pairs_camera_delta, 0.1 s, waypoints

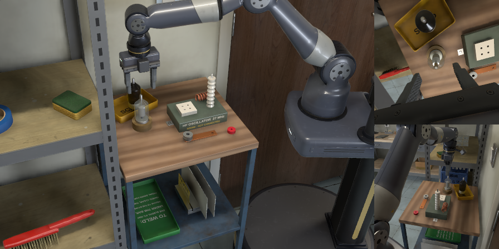R -142 -116 1438, -2 79 62, 92 -22 31, 67. Base. Camera 954, 2 -79 -62

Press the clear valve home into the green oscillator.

position x=-3 y=+49 z=+39 rotation rx=-0.3 ry=-0.1 rz=+0.2 | base forward=+0 left=+0 turn_left=+0.0
